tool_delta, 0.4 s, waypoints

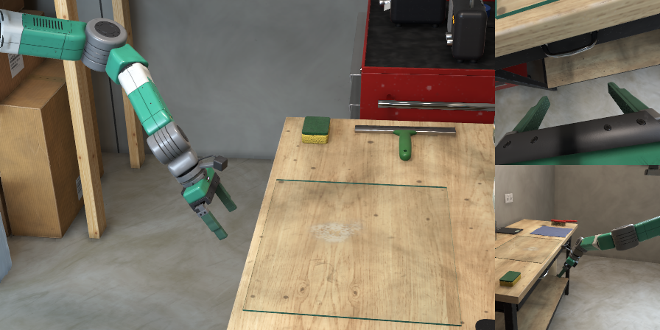R -84 989 1598, 52 85 -8, -16 0 -99, 110. Base. Camera 1820, -2 47 88, 100 4 0

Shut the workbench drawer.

done
